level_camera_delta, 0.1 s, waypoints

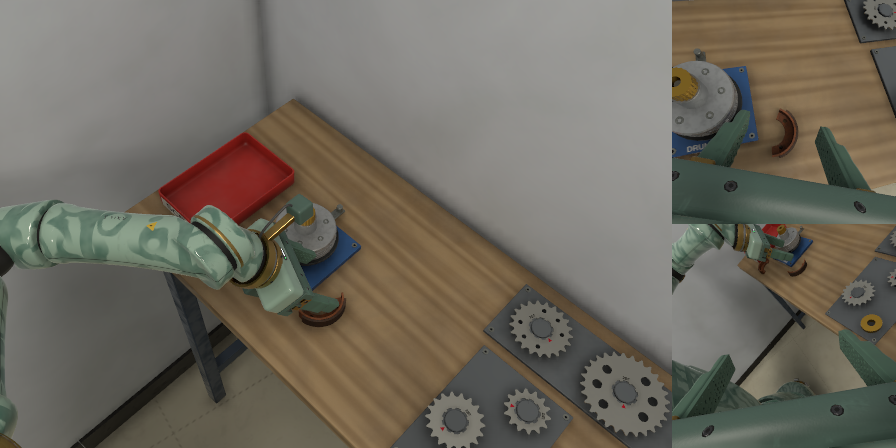R 99 592 55, -35 62 71, 93 29 21, 110. L -4 759 444, 55 79 27, 40 4 -92, 70. Camera 1673, 2 82 58, 100 -3 0

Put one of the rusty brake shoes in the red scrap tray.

R500500500500500500500 L504525479505496481500
